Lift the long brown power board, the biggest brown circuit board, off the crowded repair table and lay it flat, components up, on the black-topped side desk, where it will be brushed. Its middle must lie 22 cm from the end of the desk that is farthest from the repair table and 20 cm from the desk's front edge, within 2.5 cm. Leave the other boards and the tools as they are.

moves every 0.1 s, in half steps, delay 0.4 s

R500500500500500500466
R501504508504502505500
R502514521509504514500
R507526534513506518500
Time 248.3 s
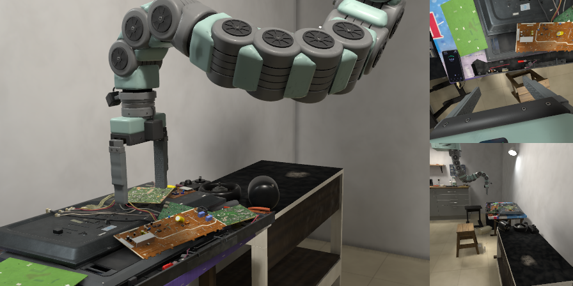C510 R464568483500600500551500586110e508501452

R510534548517506523500e553548482
R511538562521508526500e561558487
R510544571523510527500
R510550576524510529500e574566497
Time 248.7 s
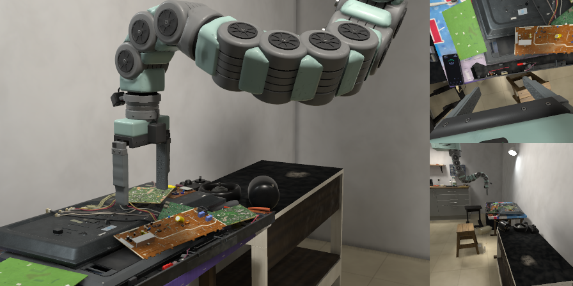C510 R464570486494600504553500585109e510502450

R508552576525508531500e578572502
R503550574527508530500e571564501
R493550571525510531500
R487548561522508530500
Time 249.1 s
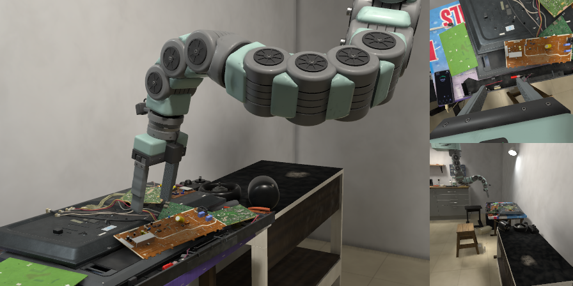C510 R466578500477596518558499581076e521512448

R484542549521508528500
R484534536518508525500
R484528525514504520500
R487516516509502514500
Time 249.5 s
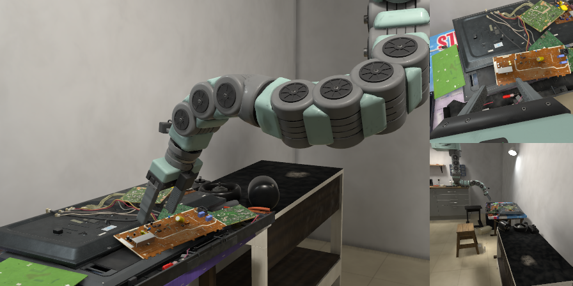C510 R466590515460585535564498577076e534526450

hold
hold
R501500502
hold
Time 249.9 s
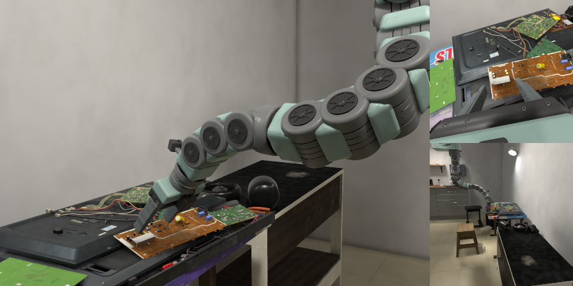C510 R462596523450573546567499574076e540534451

R495508504
R488518513501500502500
R482526520
R480530520499500503500
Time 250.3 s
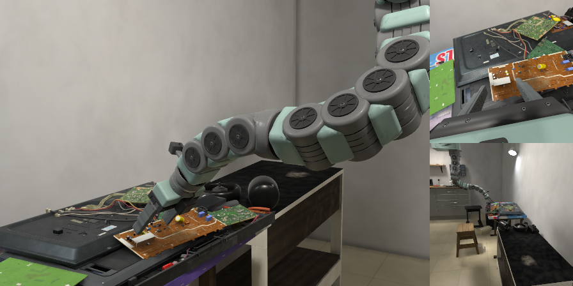C510 R462597523449572547567500574076e540535451

R479528517
R483524517
R485520512
R488516509
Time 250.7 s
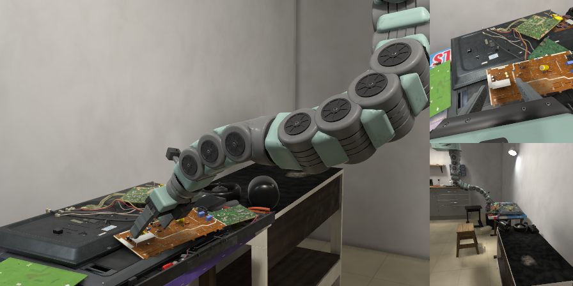C510 R459601526448571548568500574076e539538454

R494510507
hold
hold
R499500498500500500460
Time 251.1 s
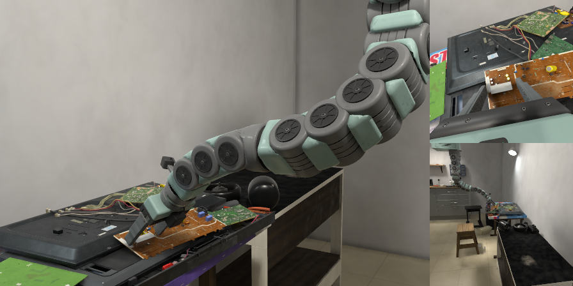C510 R456606529448571548568500573076e536541459

R497500499500500500460
R500500500500500500460
hold
hold
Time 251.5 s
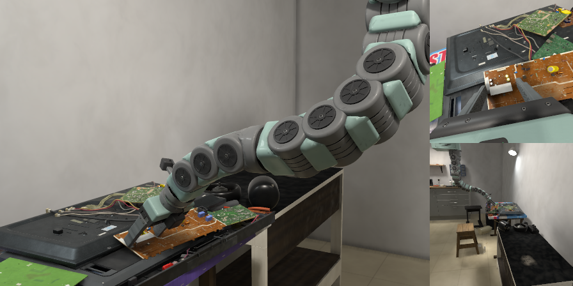C510 R455607530448571547568501574076e536541461

R499500498500500500460
R500500500500500500460
R500502500500500500460
R500502500500500500490
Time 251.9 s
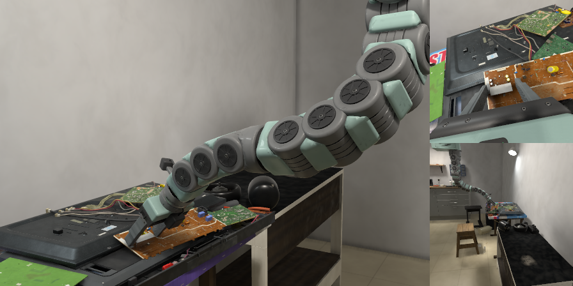C510 R455607530448571548568501574066e536541461

R500502500500500500490
R500502500500500500490
hold
hold
hold
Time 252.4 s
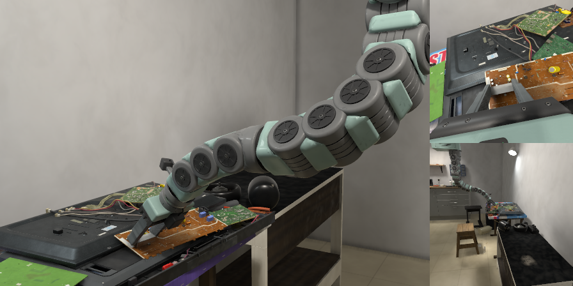C510 R455607530448571548568501574054e536541460

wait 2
R501488497
R505474496
R506456498
R504442500
R501430508502498499500
R495424526501498497500
R481434550500496494500
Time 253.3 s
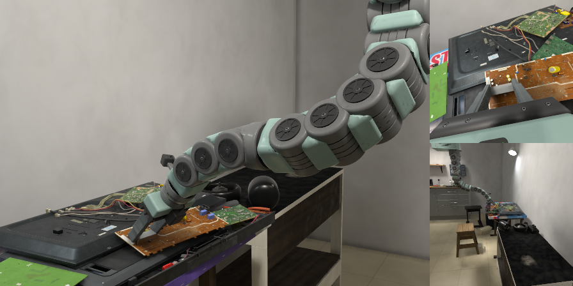C510 R456603529447571547568501574054e536540459

R467448570497494493500
R461466583496492491500
R462480585495490491500
R463488587494490490500e446478606
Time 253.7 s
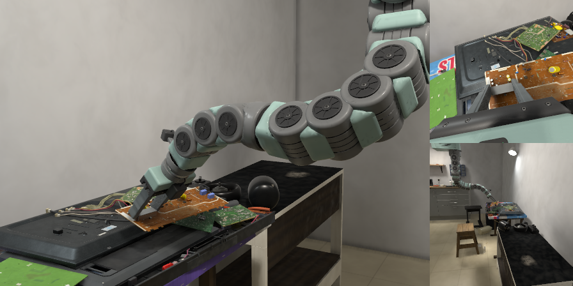C510 R456589532448572546567501574054e535535458

R465492588494490490500
R463494587494490490500
R466498586494490490500
R466498579494490490500
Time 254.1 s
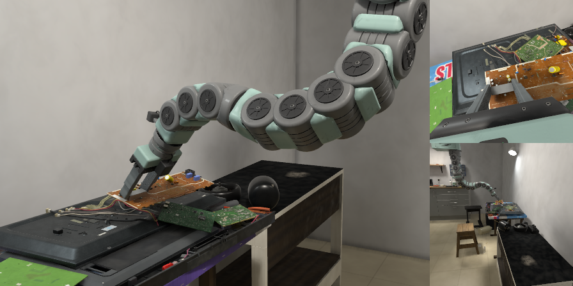C510 R448584549450577539562501578054e525532477

R472498573494490490500
R478498560495492491500
R484496542498494494500
R491496521499496496500
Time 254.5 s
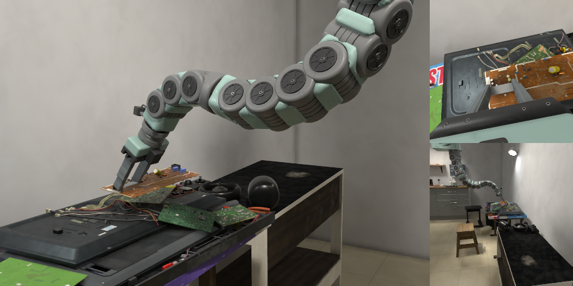C510 R440584567453583531556501583054e515526502

hold
hold
R499500498
hold
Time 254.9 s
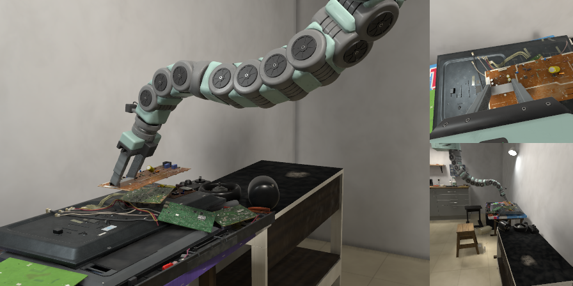C510 R436584578456586525551501586054e510518522

R500498500502500499500
B500499500
B500496500
B500491500
R501500502502500499500 B500486500
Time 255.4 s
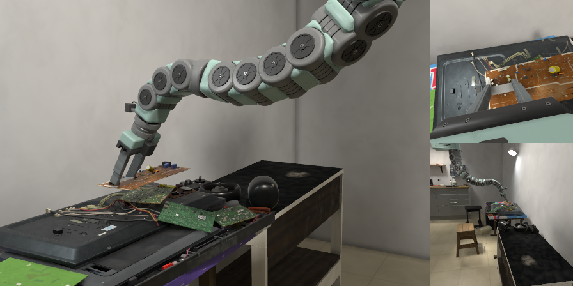C510 R436584579457587525551501586054e510517524

B500481500
B500476500
B499472500
B499468499
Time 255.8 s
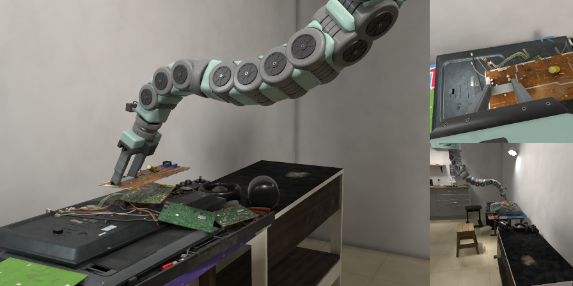C510 R437584580457587525551501586054e511517526

B500464499
B500460500
B499456500
B499452500
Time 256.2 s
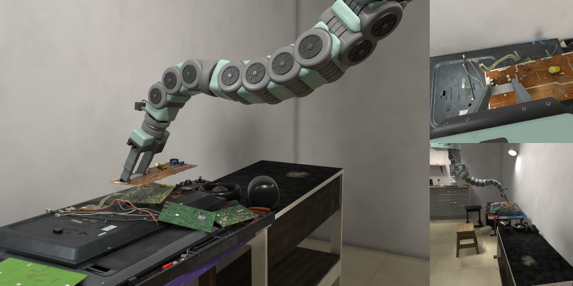C510 R442584589457587525551501586054e516518534

B499449500
B499446499
B499443499
B500439500
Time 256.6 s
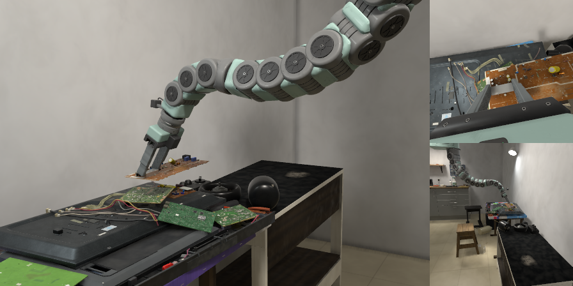C510 R451584604457587525551501586054e526518550

B500437500
B499435499
B499433499
B499431499
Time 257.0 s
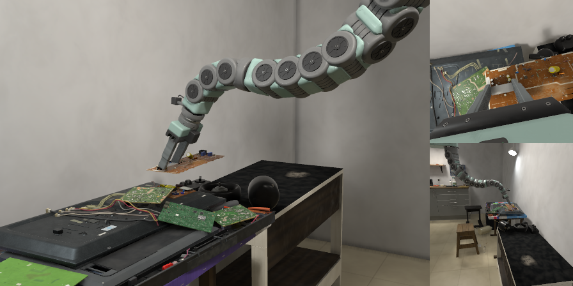C510 R465584625457587525551501586054e539518570

B499430500
B499429500
B499428499
B499428499
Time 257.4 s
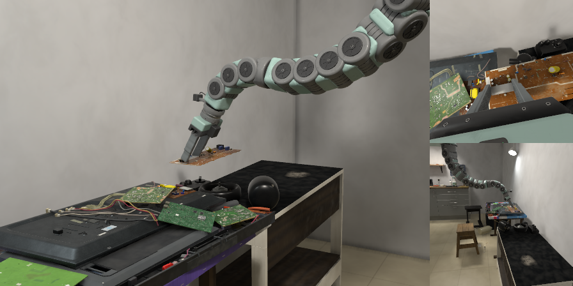C510 R480584651457587525552501586054e554518596

B499428500
B499428500
B499428499
B499429499
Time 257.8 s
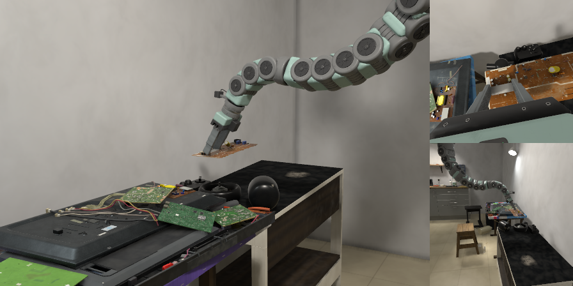C510 R497584678457587526552501586054e571518623

B499430499
B499432500
B499433500
B499435499
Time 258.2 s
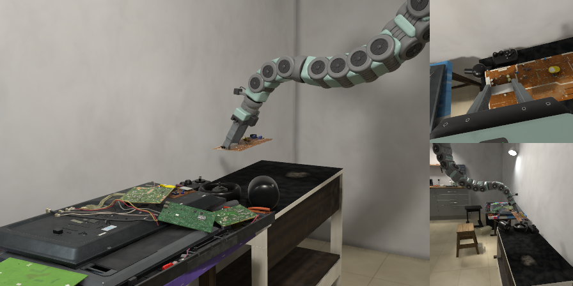C510 R515584706457587526552501585054e588518651

B499438499
B499440500
B500443500
B500446499
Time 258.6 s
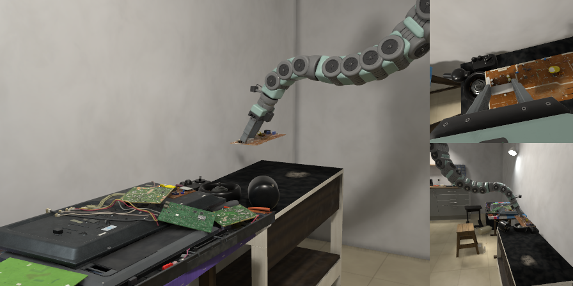C510 R531584733457587526552501585054e605518677

B499449499
B499452500
B499456500
B500461500
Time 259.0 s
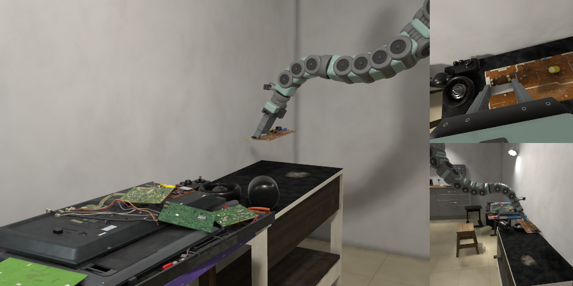C510 R546584756457587526552501585054e620518701

B500465500
B500468500
B499472499
B499477499
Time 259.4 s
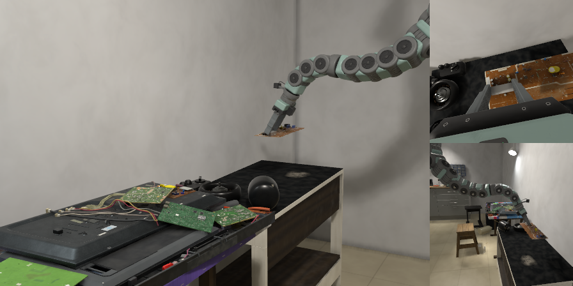C510 R558584775457587526552501585054e631518719

B500482500
B500487500
B500492500
B500496500
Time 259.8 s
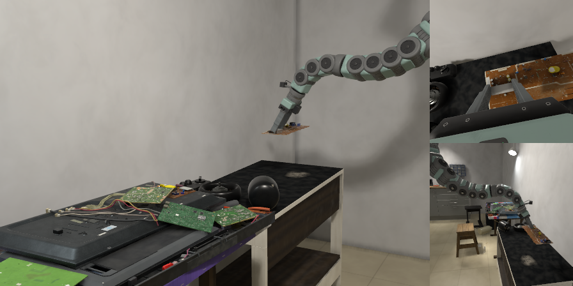C510 R566584788457587526552501585054e639518732

hold
hold
hold
R500504500
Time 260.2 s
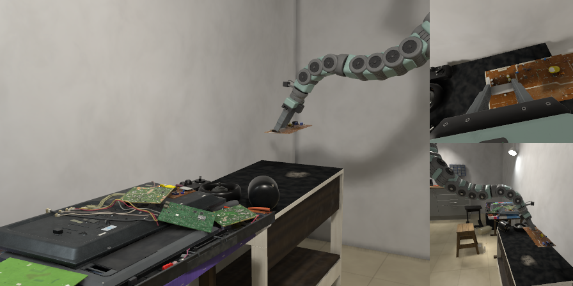C510 R569584793457587526552501585054e642518737

R500514500e500516500
R500528500e500532500
R500540500e500546500
R501550502e501554502
